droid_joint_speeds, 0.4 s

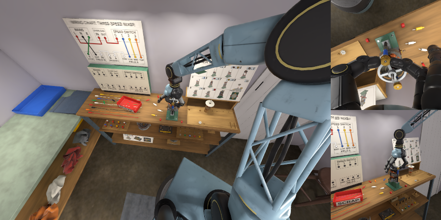R joints -27 25 28 109 -16 49 -27, 465 459 187, 0 0 -100, 0 100 0, 19, tips 0 -23 157, 30 103 173, 0 19 160, -30 102 173. Torso joints 530. Camera 15 242 805, 50 31 -81, 53 -85 0

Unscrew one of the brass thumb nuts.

[0.31, 0.10, 0.41, -0.01, -0.25, 0.07, -1.52, 0.97, 0.000, 0.000, 0.000, 0.000, -0.003, 0.001, 0.000, 0.000, 0.000, 0.000, -0.012, 0.004, 0.000]
